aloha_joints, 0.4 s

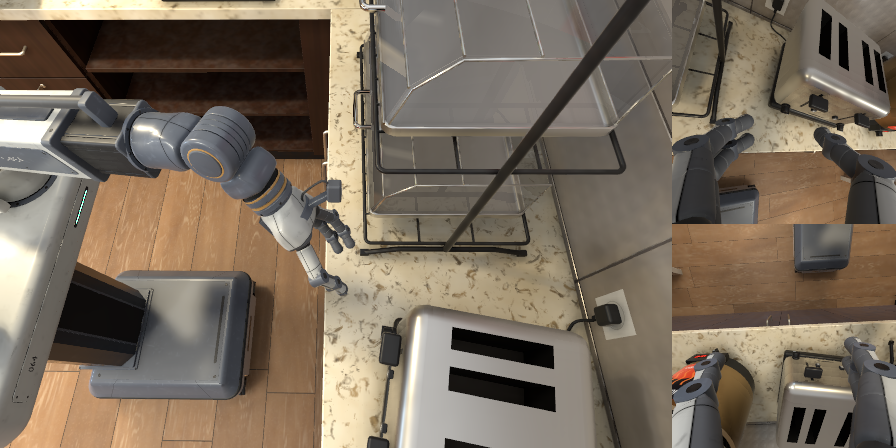R joints 20 116 189 0 -115 -110, 570 -355 328, 0 0 -100, 0 100 0, 126, tips 0 -75 146, 12 74 147, -12 74 147. L joints -13 104 71 13 -64 107, 653 -24 243, 57 -34 -75, -4 -92 39, 66, tips 0 42 146, 12 -41 147, -12 -41 147. Torso joints 715. Camera 654 -192 782, -1 40 -92, 100 1 -1
[-0.234, 1.810, 0.071, 0.225, -1.121, 1.867, 0.52, 0.000, 0.042, 0.146, 0.012, -0.041, 0.147, -0.012, -0.041, 0.147, 0.340, 2.017, 0.189, -0.001, -2.010, -1.912, 1.00, 0.000, -0.075, 0.146, 0.012, 0.074, 0.147, -0.012, 0.074, 0.147, 0.715]

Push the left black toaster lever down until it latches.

[-0.367, 1.766, 0.138, 0.054, -1.196, 2.187, 0.53, 0.000, 0.042, 0.146, 0.012, -0.041, 0.147, -0.012, -0.041, 0.147, 0.341, 2.017, 0.188, -0.001, -2.011, -1.912, 1.00, 0.000, -0.075, 0.146, 0.012, 0.074, 0.147, -0.012, 0.074, 0.147, 0.715]
